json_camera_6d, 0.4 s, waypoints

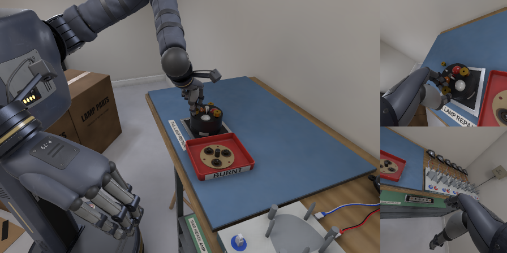R -136 118 327, -1 81 59, 98 11 -14, 96, tips 15 -12 123, 21 106 124, 4 106 125, -13 107 122, -28 104 102. L 14 -58 742, -2 81 59, -38 54 -75, 15, tips 20 -33 123, 24 -64 125, 5 -61 124, -10 -40 60, -21 -39 54. Base. Camera 497, 1 -81 -59
{"right": {"position": [-0.136, 0.118, 0.327], "rotation": [0.176, -0.582, 0.794, 0.984, 0.110, -0.137], "gripper": 0.096, "thumb": [0.015, -0.012, 0.123], "index": [0.021, 0.106, 0.124], "middle": [0.004, 0.106, 0.125], "ring": [-0.013, 0.107, 0.122], "little": [-0.028, 0.104, 0.102]}, "left": {"position": [0.014, -0.058, 0.742], "rotation": [0.924, 0.237, -0.300, -0.382, 0.541, -0.749], "gripper": 0.015, "thumb": [0.020, -0.033, 0.123], "index": [0.024, -0.064, 0.125], "middle": [0.005, -0.061, 0.124], "ring": [-0.010, -0.040, 0.060], "little": [-0.021, -0.039, 0.054]}, "base": [0.000, 0.000, 0.000]}

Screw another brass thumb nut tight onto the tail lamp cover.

{"right": {"position": [-0.135, 0.117, 0.328], "rotation": [0.176, -0.580, 0.795, 0.984, 0.111, -0.137], "gripper": 0.096, "thumb": [0.015, -0.012, 0.123], "index": [0.021, 0.106, 0.124], "middle": [0.004, 0.106, 0.125], "ring": [-0.013, 0.107, 0.122], "little": [-0.028, 0.104, 0.102]}, "left": {"position": [0.016, -0.058, 0.743], "rotation": [0.292, 0.564, -0.772, -0.956, 0.158, -0.246], "gripper": 0.000, "thumb": [0.014, -0.054, 0.116], "index": [0.022, -0.052, 0.121], "middle": [0.006, -0.054, 0.121], "ring": [-0.010, -0.041, 0.057], "little": [-0.021, -0.040, 0.052]}, "base": [0.000, 0.000, 0.001]}
